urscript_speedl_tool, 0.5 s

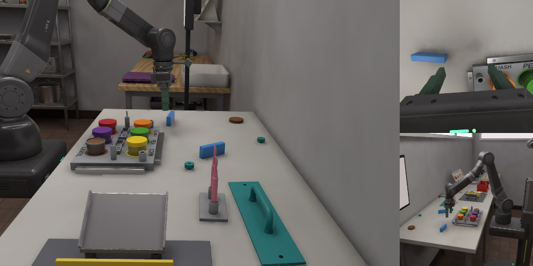R -110 305 1169, 7 100 0, 5 0 -100, 82. Base. Camera 1268, 1 33 94, 100 -4 0

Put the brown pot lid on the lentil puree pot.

speedl(in_tool([0.219, -0.104, 0.027, 0.00, 0.09, 0.00]), a=5)
rq_move(64)
set_base([0.000, 0.000, 0.000])
